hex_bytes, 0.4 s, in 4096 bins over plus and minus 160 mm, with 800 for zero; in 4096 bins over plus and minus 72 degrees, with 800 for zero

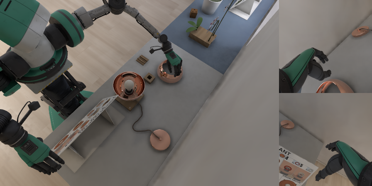R -288 725 106, 1 100 0, 78 -1 -63, 96, tips 15 -12 123, 21 106 124, 4 106 125, -13 107 122, -28 104 102. L 277 954 635, 21 93 -29, -55 36 76, 32, tips 15 -23 125, 23 -70 126, 6 -71 125, -10 -40 66, -21 -39 60. Base. Camera 1100, 6 89 45, 100 -6 0

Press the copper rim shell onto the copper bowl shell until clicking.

8078007FF8008008000008008008008008008008008008008008008008008008007FB800802800800800A9D8008008008008008008008008008008008008008008007FAB32800
